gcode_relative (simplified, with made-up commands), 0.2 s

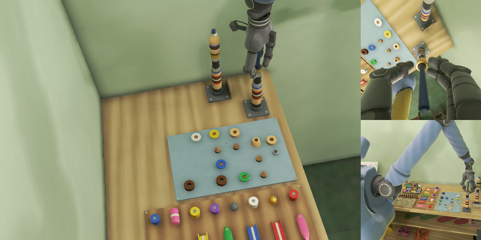R 517 -730 204, -1 0 -100, -55 -84 0, 33, tips 0 -28 176, 15 27 178, -15 27 178. Base. Camera 696 201 1220, 5 -60 -80, -99 6 -11

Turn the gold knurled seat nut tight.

G91 G1 X-1.1 Y0.7 Z0.1 A-0.1 B-0.1 C21.5 S33.1
